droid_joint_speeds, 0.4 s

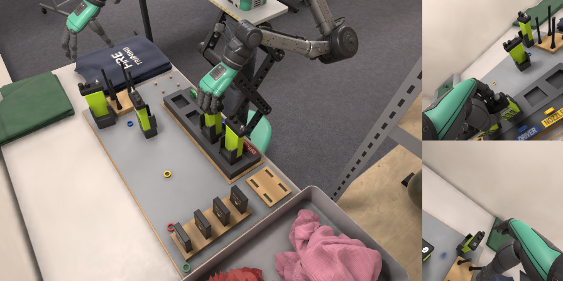R joints 86 17 -86 83 -129 77 -112, 573 21 286, 0 0 -100, 100 0 0, 96, tips 15 -12 123, 21 106 124, 4 106 125, -13 107 122, -28 104 102. L joints -22 40 21 136 40 -80 13, 352 331 194, -4 1 -100, -100 4 5, 26, tips 15 -25 124, 21 -66 126, 4 -66 125, -12 -66 122, -27 -63 110. Torso joints 369. Base. Camera 698 825 786, -35 -51 -79, -82 57 0

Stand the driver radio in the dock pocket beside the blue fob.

[0.00, 0.00, 0.00, 0.00, 0.00, 0.00, 0.00, 0.00, 0.000, 0.000, 0.000, 0.000, 0.000, 0.000, 0.000, 0.000, 0.000, 0.000, 0.000, 0.000, 0.000, 0.000, 0.000, -0.13, -0.08, 0.08, 0.00, 0.01, 0.13, -0.09, 0.88, 0.000, 0.000, 0.000, 0.000, 0.000, 0.000, 0.000, 0.000, 0.000, 0.000, 0.000, 0.000, 0.000, 0.000, 0.000, 0.000, 0.000, 0.000, 0.000]
